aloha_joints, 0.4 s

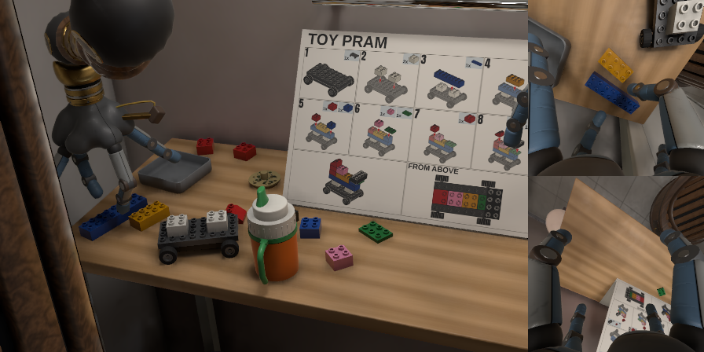R joints 70 38 -90 97 38 -95 -66, 603 -335 221, 0 0 -100, 0 100 0, 195, tips 0 -110 179, 109 0 179, 0 109 179, -109 0 179. L joints -61 34 128 97 -27 -77 15, 406 399 54, 0 -1 -100, -17 -99 1, 63, tips 0 41 179, 143 0 160, 0 -41 179, -146 0 158. Torso joints 628. Base. Camera -314 -594 716, 66 58 -48, 62 -78 -10
[-1.064, 0.597, 2.226, 1.696, -0.473, -1.341, 0.266, 0.32, 0.000, 0.041, 0.179, 0.143, 0.000, 0.160, 0.000, -0.041, 0.179, -0.146, 0.000, 0.158, 1.223, 0.655, -1.576, 1.689, 0.659, -1.659, -1.146, 1.00, 0.000, -0.110, 0.179, 0.109, 0.000, 0.179, 0.000, 0.109, 0.179, -0.109, 0.000, 0.179, 0.628, 0.000, 0.000, 0.000]

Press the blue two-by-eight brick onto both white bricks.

[-1.065, 0.593, 2.233, 1.682, -0.465, -1.316, 0.267, 0.32, 0.000, 0.041, 0.179, 0.147, 0.000, 0.156, 0.000, -0.042, 0.179, -0.146, 0.000, 0.158, 1.222, 0.655, -1.576, 1.689, 0.659, -1.659, -1.146, 1.00, 0.000, -0.110, 0.179, 0.109, 0.000, 0.179, 0.000, 0.109, 0.179, -0.109, 0.000, 0.179, 0.628, 0.000, 0.000, 0.000]
